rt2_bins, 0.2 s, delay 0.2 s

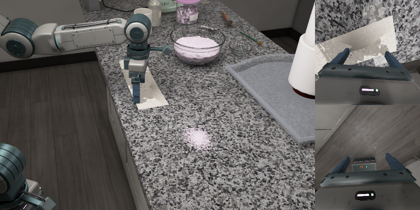R 701 -106 877, 0 0 -100, 0 -100 0, 110. L 768 434 928, 0 -1 -100, 20 -98 1, 110. Camera 1080 -415 1528, -23 77 -59, 96 29 2

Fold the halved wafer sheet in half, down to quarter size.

0 128 128 128 128 128 128 0 128 128 128 128 128 128 0
